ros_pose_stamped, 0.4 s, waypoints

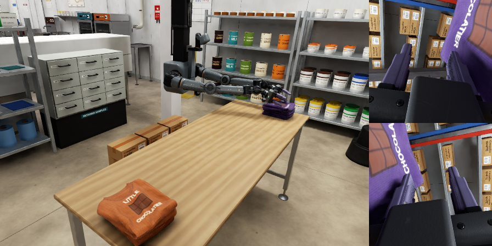R 906 -19 138, 95 11 -29, 29 -5 96, 51. L 925 111 140, 92 -26 -30, -30 5 -95, 53. Base. Camera 1107 -1978 730, -43 81 -40, 88 48 2
right_pose: {position: {x: 0.9064, y: -0.0193, z: 0.1382}, orientation: {x: 0.558, y: 0.576, z: 0.460, w: 0.381}}
right_gripper: {position: 0.0506}
left_pose: {position: {x: 0.9247, y: 0.1111, z: 0.1395}, orientation: {x: -0.497, y: 0.633, z: -0.480, w: 0.349}}
left_gripper: {position: 0.0527}
base: {forward: 0.0000, left: 0.0000, turn_left: 0.000}

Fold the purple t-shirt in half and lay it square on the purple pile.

right_pose: {position: {x: 0.9063, y: -0.0186, z: 0.2352}, orientation: {x: 0.558, y: 0.576, z: 0.460, w: 0.381}}
left_pose: {position: {x: 0.9244, y: 0.1112, z: 0.2356}, orientation: {x: -0.498, y: 0.633, z: -0.479, w: 0.349}}
